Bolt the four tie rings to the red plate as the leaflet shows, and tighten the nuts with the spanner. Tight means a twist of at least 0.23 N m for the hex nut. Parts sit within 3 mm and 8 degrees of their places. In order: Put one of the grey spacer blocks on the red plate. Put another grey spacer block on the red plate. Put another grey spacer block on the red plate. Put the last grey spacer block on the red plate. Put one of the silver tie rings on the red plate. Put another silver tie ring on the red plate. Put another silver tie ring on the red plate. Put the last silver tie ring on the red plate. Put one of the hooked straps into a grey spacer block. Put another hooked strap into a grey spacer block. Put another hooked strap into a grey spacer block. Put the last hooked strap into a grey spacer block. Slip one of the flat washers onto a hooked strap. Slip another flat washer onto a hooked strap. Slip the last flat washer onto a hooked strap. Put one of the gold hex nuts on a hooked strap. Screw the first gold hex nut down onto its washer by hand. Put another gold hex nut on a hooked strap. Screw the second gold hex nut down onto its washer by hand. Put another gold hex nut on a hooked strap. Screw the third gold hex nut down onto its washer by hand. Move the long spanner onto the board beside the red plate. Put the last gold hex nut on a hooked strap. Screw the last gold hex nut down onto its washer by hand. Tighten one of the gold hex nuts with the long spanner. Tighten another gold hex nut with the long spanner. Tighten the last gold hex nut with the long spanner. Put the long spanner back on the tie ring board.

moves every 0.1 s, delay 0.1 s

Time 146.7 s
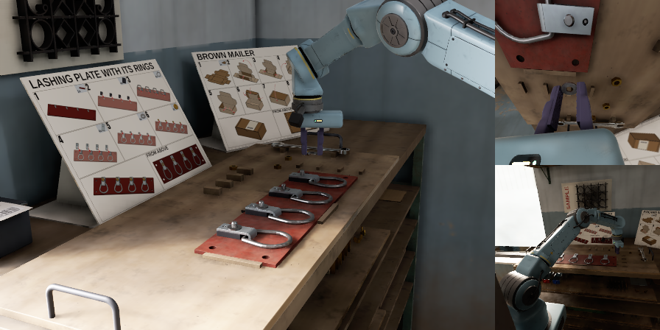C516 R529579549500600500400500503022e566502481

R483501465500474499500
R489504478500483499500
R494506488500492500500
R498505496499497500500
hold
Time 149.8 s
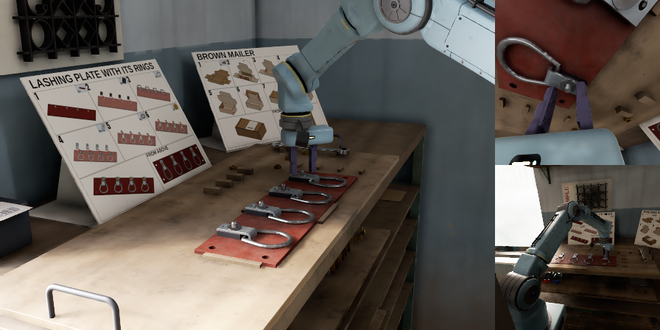C516 R523582535500600500404500472032e563496474

R501493520492466496494
R502499524492461494500
R502500523493461494500
R502501520494467494500
R502500517496473495500
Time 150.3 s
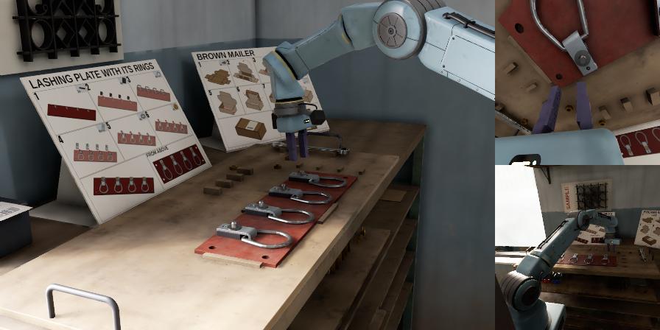C516 R524579546512599491438500421026e565515487

R501500514497476495500
R504501513498474494500
R509502513498467492500
R512500514499461491500
R510500519500459490500
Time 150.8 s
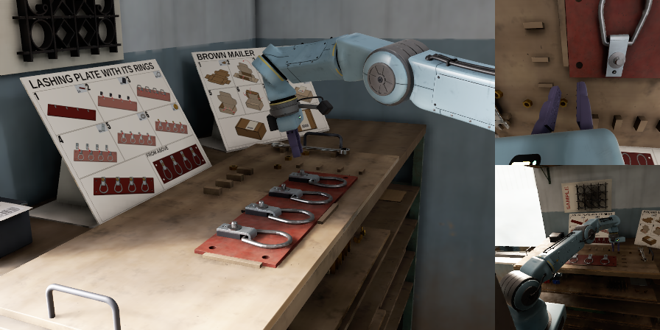C516 R527579553528596497489501401026e563528490

R506499524501458490500
R502501529502458490500
R499500533504458491500
R495499538506458492500
R494499540507460494500
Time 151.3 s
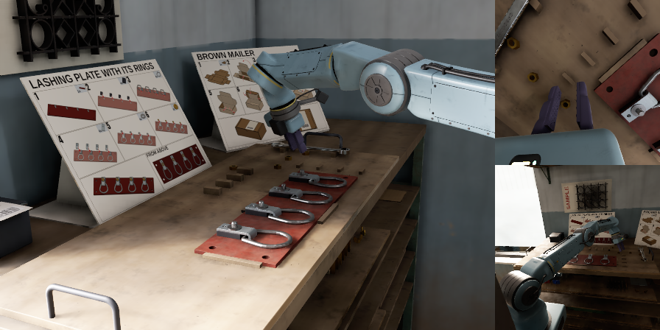C516 R530579568535589528563500422026e562532490

R496501535507464496500e511478504
R497500529507466497500e515469505
R496499526508466498500e519469506
R497501526508465499500e522473508
R499503520506471500500
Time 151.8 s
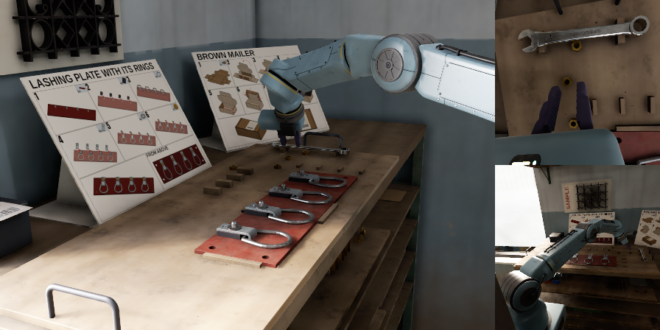C516 R528580585514581557597499478026e571520493

R499506511504482501500
R499506505502492501500
hold
hold
hold
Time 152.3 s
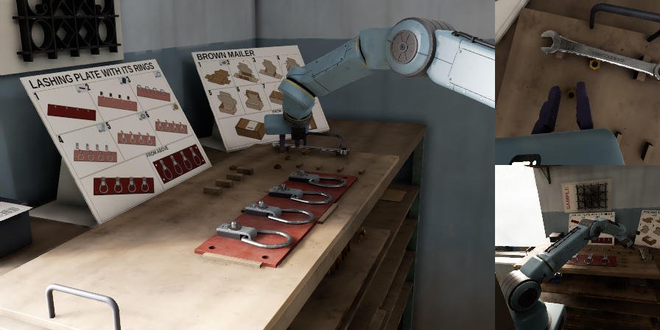C516 R528581590500578563600500501026e574518495

hold
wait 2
R497504496500499500500
R495507493
R495510494
R497511497
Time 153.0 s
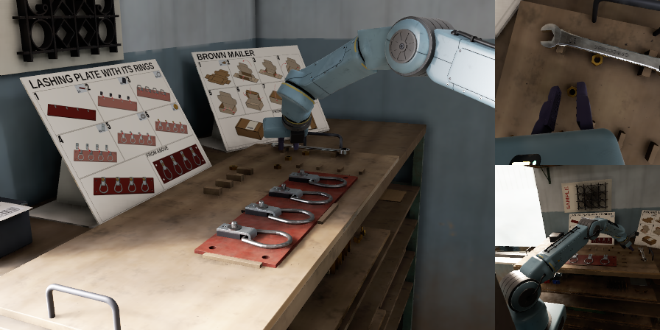C516 R527584588499578563600500501026e573518494

R499512498
R500510499
R500507500
R499505500
hold
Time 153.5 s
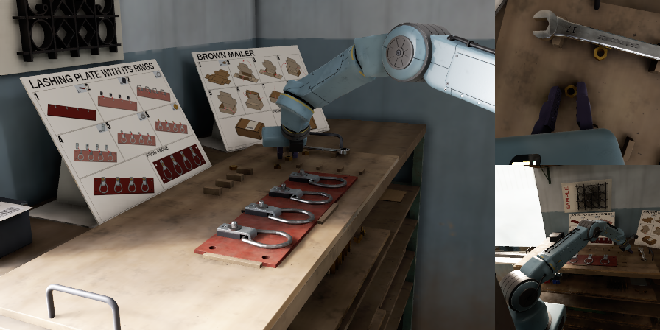C516 R526589588499578563600500501026e572520495

hold
R501500500500500500474
hold
hold
hold
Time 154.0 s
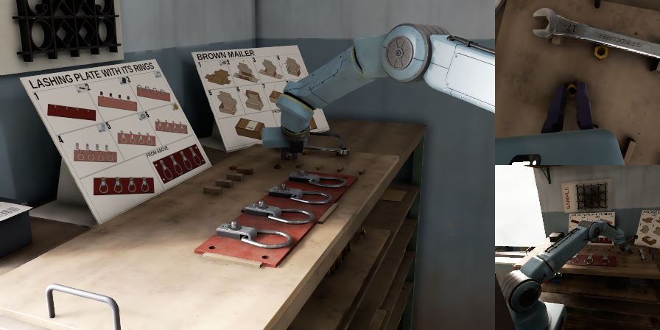C516 R526589588499578563600500501016e572520495

hold
hold
hold
hold
R500490500
R499480497500499500500
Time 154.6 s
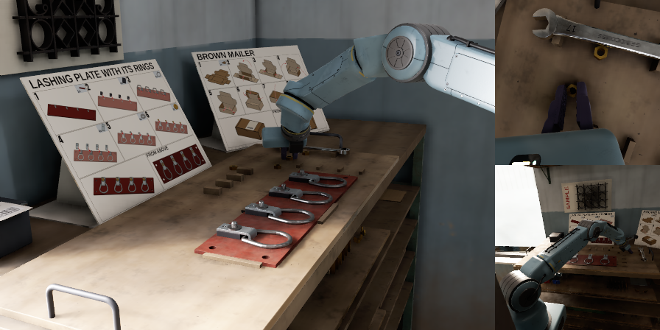C516 R526588588499578563600500501016e572519494

R496472482500497500500
R492473465500495500500
R488481450500493500500
R487493443500491500500
R487500440499490500500
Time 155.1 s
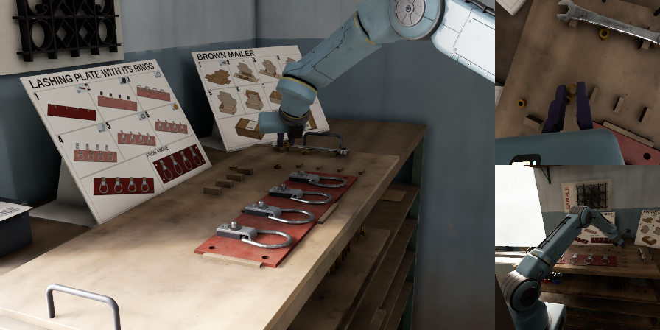C516 R521577568492577563599500513016e571497482

R487500440499491500500
R487501440500491500500
R486501439500491499500
R487500439499491499500
R487500440499491500500
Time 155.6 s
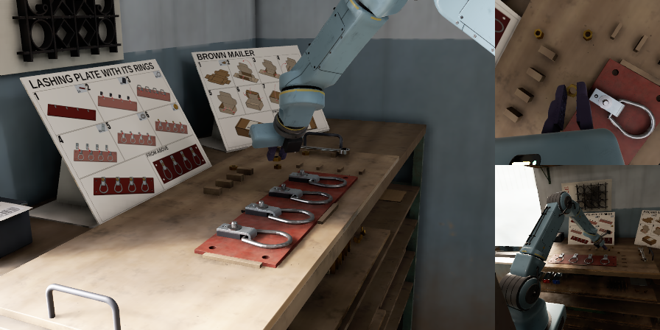C516 R513577535481578560595500530016e563483459

R486500440500490500500
R486501441500490500500
R487500443500491500500
R489500447500492499500
R489501450500493499500
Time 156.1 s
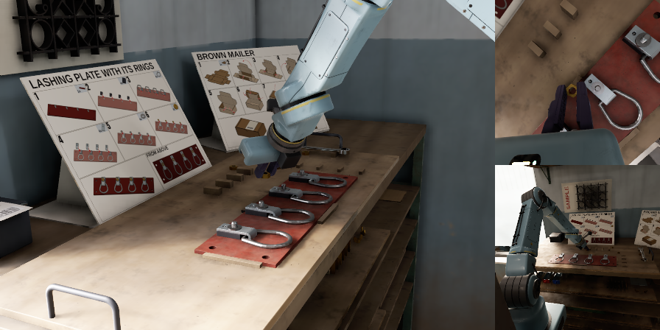C516 R506577504471578556589500546016e554479430

R489501451500493500500
R488500448500492500500
R488500445500491500500
R488501443500491500500
R486501443500491500500
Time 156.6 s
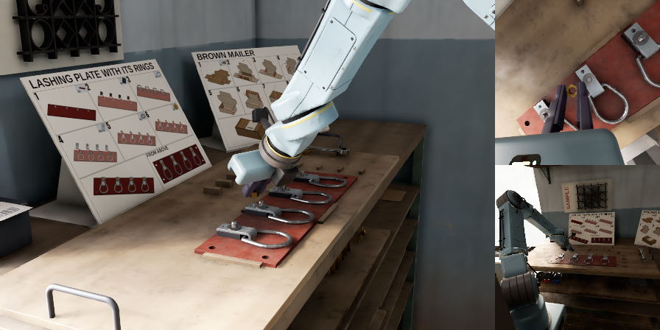C516 R498577475463578550580500560016e551480402

R489501452500493500500
R493505469500495500500
R496507484
R498505495500499500500
hold
